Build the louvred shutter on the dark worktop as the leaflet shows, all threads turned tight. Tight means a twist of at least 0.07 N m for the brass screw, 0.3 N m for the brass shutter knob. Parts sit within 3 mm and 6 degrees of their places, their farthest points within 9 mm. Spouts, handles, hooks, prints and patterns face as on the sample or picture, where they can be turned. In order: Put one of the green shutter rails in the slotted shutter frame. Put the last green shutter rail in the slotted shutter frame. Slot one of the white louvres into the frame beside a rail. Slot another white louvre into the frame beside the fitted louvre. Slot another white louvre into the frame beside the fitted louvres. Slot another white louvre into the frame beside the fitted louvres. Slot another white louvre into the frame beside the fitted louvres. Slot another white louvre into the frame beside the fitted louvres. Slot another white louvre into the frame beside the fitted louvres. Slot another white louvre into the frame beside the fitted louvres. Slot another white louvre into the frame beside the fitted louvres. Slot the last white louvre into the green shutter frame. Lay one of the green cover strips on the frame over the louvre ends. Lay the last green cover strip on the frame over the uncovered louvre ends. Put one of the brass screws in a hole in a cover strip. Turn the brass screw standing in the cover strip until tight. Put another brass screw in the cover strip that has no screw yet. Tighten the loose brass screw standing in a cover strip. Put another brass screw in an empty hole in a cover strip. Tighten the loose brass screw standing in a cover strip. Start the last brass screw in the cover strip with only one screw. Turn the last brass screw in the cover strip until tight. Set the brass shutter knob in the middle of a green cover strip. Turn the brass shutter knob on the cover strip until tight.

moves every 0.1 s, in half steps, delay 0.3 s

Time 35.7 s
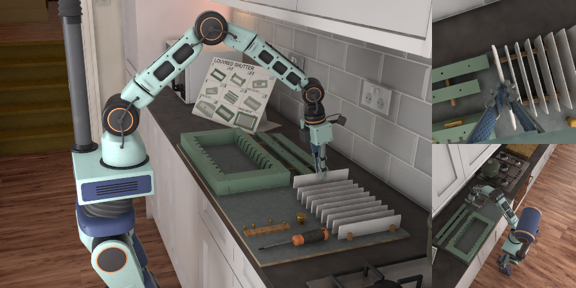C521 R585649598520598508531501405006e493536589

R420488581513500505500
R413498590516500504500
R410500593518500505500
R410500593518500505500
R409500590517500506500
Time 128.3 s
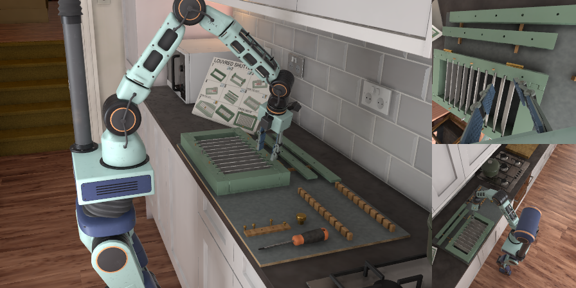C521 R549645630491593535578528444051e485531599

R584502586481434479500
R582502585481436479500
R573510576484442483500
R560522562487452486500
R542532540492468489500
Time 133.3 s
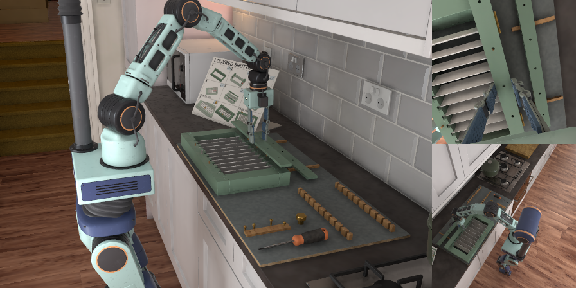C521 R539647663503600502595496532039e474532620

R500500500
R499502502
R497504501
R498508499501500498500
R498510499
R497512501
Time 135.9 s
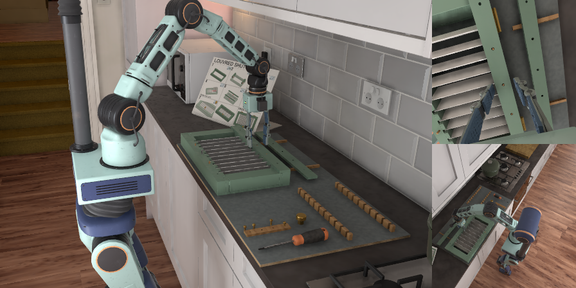C521 R540649664504600502595496532052e475532621

R585504528498500504500
R578522527498500504500
R563534521
R540538514
R520538506
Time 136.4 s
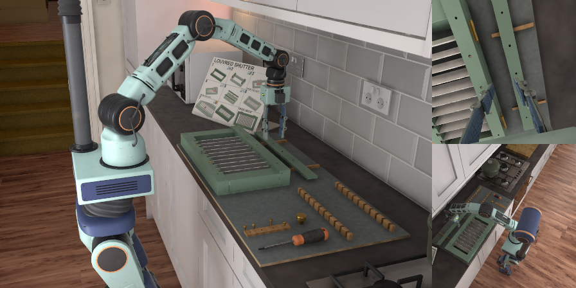C521 R558647670500600500595500532052e488547626

R507532504
R502522501500500500500
R500512500
hold
hold
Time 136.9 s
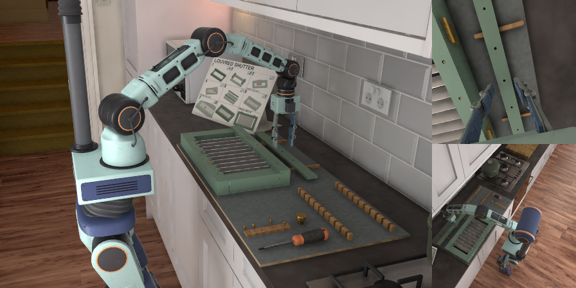C521 R564656672500600500595500532052e494556628

hold
R500504500
R500508500
R499512502
R501516503502502501500
R501520503e498510508
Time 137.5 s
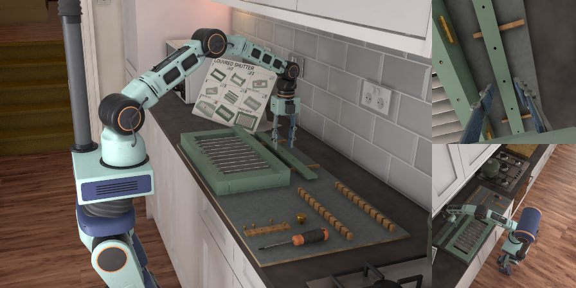C521 R564657672500600500595500532052e494557628

R503520504e498510508
R500514504
R502510501
hold
hold
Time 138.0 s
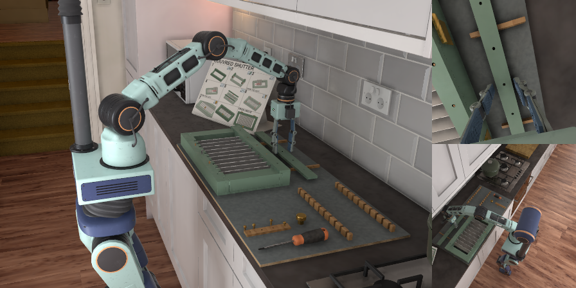C521 R564661673500600500595500531052e495559630

R500498500501500498460
R500500500501500498460
R500500500500500500460
R500500500500500500461
hold
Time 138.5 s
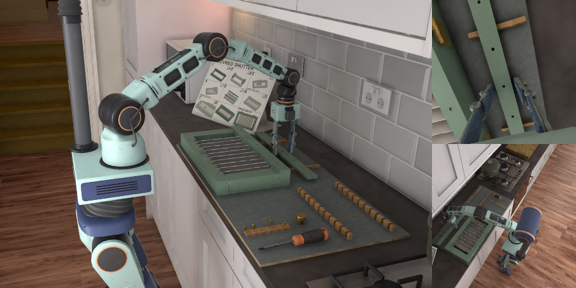C521 R564662673500600501595499531045e495559630

hold
hold
R500492500
R500482500
R500466500
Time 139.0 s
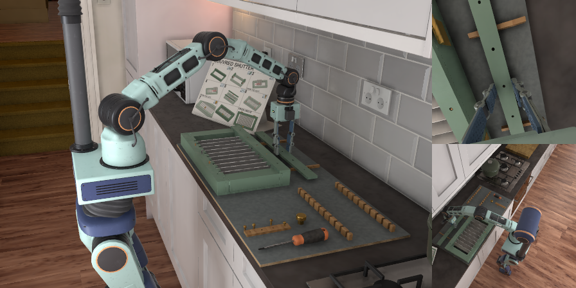C521 R564662673500600501595499531039e495559630

R498450499
R492438498
R485436494
R463450488
R444466482
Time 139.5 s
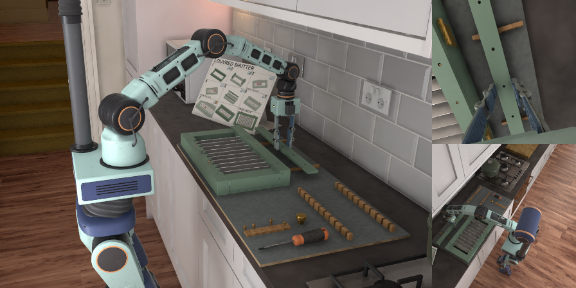C521 R564652673501600501595499531039e492554628

R421480475
R406490469
R400496467
R398498466
R397500465
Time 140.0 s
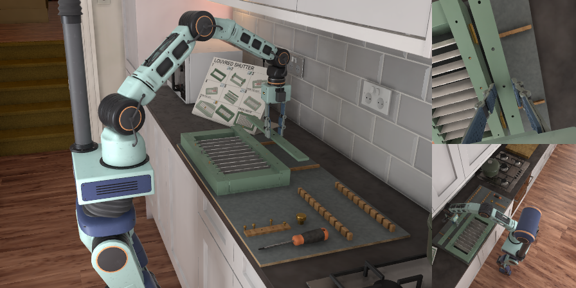C521 R549643668501600501595499531039e479536622

R397498465e434454471
R397498468
R397500468
R398500466499500502500
R398498466
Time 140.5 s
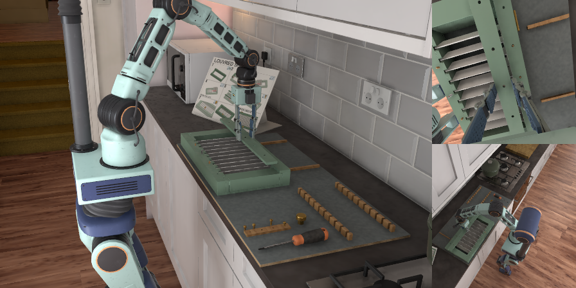C521 R518643657501600501595498531039e461522613

R406500468
R419504474
R439510482
R460512486
R481510493
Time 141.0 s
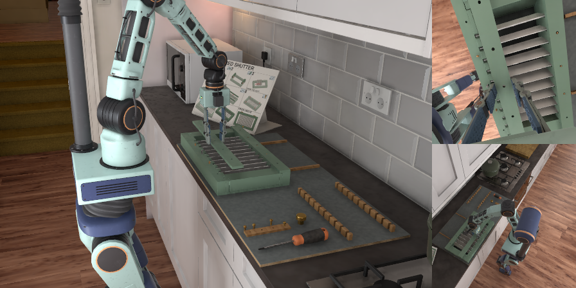C521 R493643649502600501595498531039e446514601

R494506499
R500504500
R500502500
hold
hold
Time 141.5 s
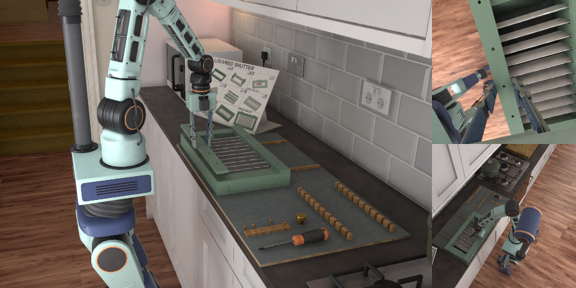C521 R487646647501600501595499531039e445514600

R502502501
R503504499500498500500
R501510498
R501514498
R500516500
R500516500
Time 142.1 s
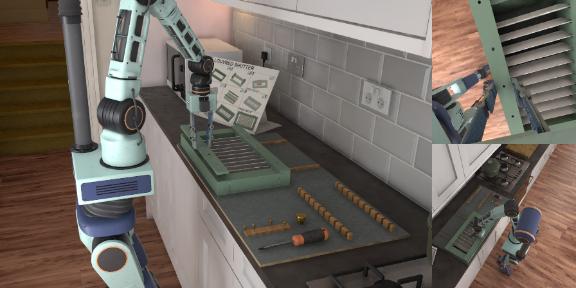C521 R487647647501600501595499532039e445514601

R500516500
R500516500
R500512500
R500508500
R500504500
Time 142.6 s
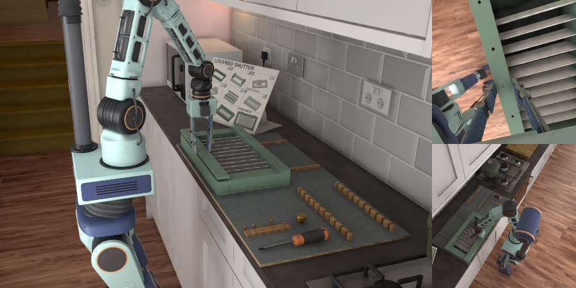C521 R487651646501600501595499532039e448515604

hold
hold
R500504500500500500513
hold
hold
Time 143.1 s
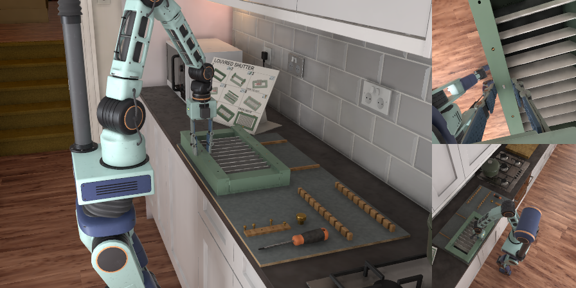C521 R487652646501600501595499532039e448515605

hold
hold
hold
R500496500
R500488500
R503476495
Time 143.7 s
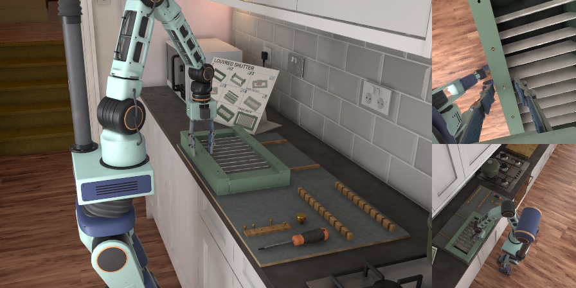C521 R487653646501600501595499532052e449516605

R508464484500502500500
R518462464500504500473
R531468440500506500500
R541482415500508500500
R551494396500510500500
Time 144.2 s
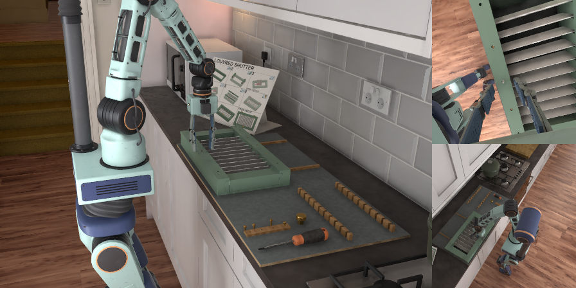C521 R490645641501600501595499530049e445513599

R557502385500512500500
R558502383500512500500
R558504383497512501500
R558504383497512501500
R559504384498512499500
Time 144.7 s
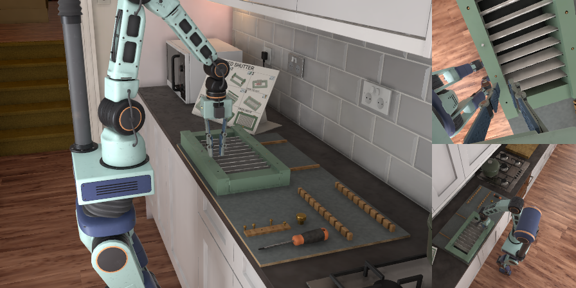C521 R504644615500600502598499521025e445512590

R558504383498512499500
R557504385498510499500e549514501
R560504383496510498500
R559502384496512498500
R559502384498512499500
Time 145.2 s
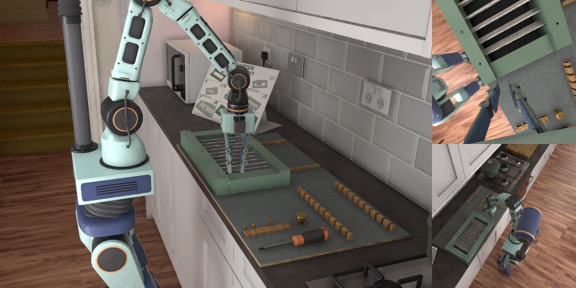C521 R519645583500600502599500510025e456515589

R557506390498510499500
R552512399498510499500
R540522417498510499500
R528534440
R518542469498504499500
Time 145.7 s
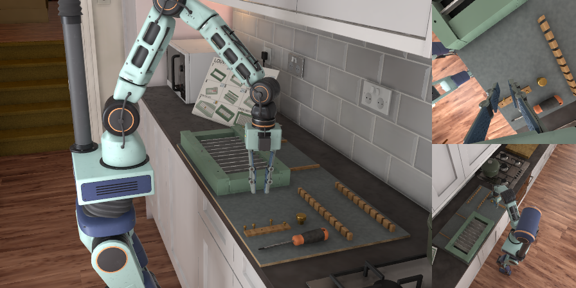C521 R536647550500600501600500499025e474522583

R508544488
R501538498
R500526500
R500514500
hold
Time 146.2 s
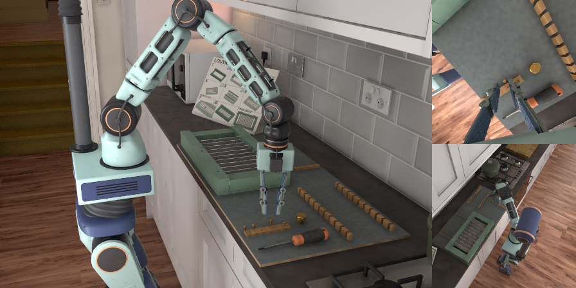C521 R540657544500600501600500496025e484529578

hold
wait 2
R500502500500500500493
R500504500
R502508501
R503510504498500499500
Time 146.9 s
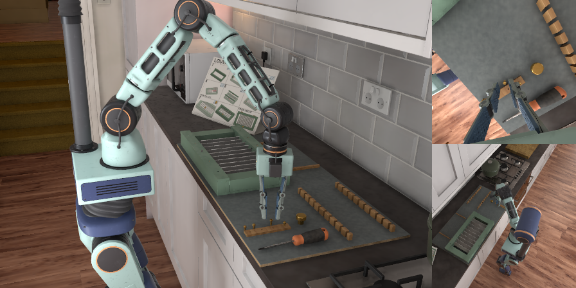C521 R540658544500600501600500496025e485530578

R504512502
R502512501
R500508500
R500504500500500500482
hold
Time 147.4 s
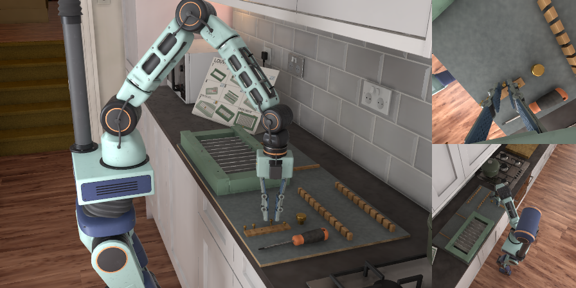C521 R540661544500600500600500496018e487531578

hold
hold
hold
hold
hold
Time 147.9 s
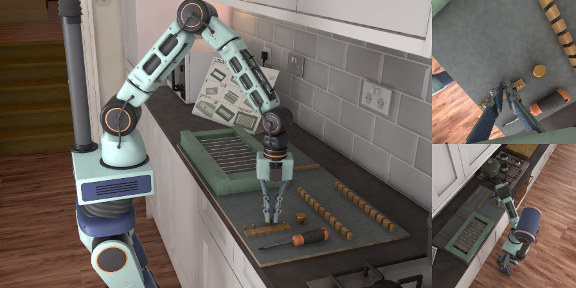C521 R540662544500600500600500496008e487531578

R500492500e499498511
R500478500e492492512
R501458503
R499442502
R496432507499496502500
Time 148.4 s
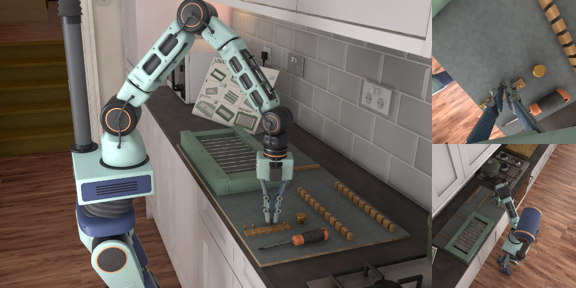C521 R540661544500600500600500496007e486530580

R493430519499492502500
R483442543500486500500
R470460568502478501500
R457478593502468501500
R450492611501462503500
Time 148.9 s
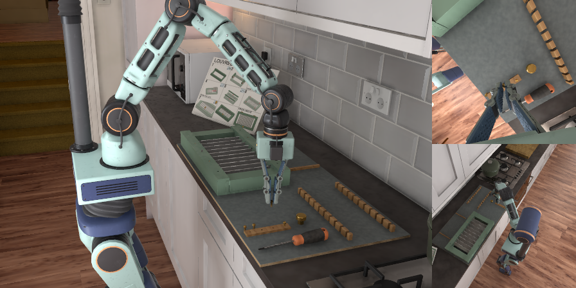C521 R539644547501600499600499501007e474522583

R445498620499460502500
R444500622500458500500
R442500621502458501500
R444500622503458504500
R447500621501458503500
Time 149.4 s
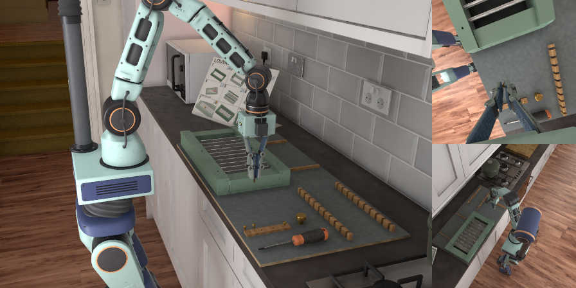C521 R524640578501600499593500537007e456515587

R445500620502458501500
R444500622502458501500
R445500620502458501500
R446500623504458502500
R446500623504458502500
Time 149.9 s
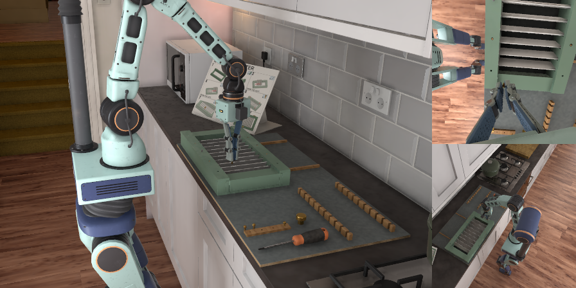C521 R509639612501600498571501571007e446512590

R447500621502458501500
R446500623502458501500
R447500621501458503500
R446500623501458503500e511514553
R447500626502458501500e508516558
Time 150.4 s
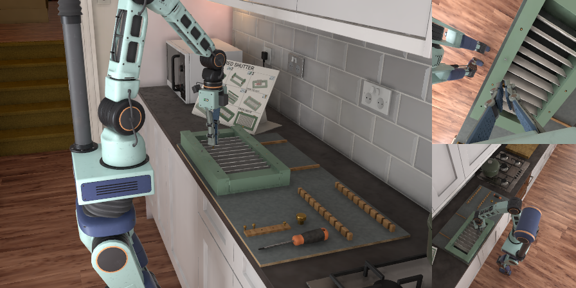C521 R495639642501600499541501591007e445513597

R446500623502460501500
R450504609502462501500
R458510595504466502500
R469514569504476502500
R481518542502486501500
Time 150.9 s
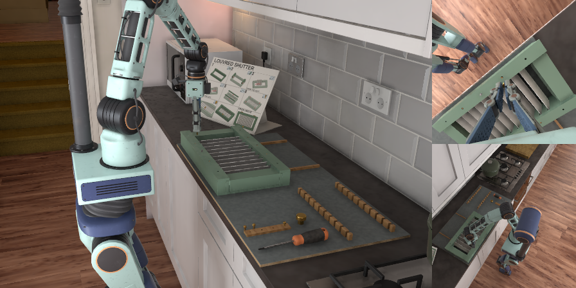C521 R479639675501600498503502600007e449518613

R493516519
R499510506
R502506501
R501502498
hold
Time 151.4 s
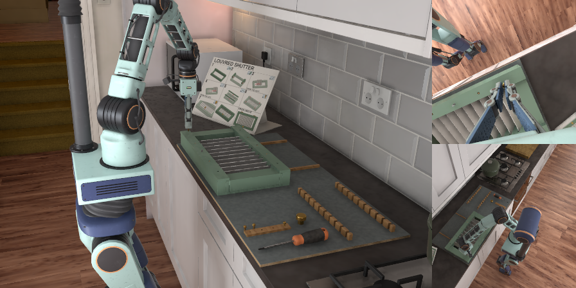C521 R473643689500600499487501599007e451522621

hold
R500504500
R500508500
R500512500500498500500
R500514500
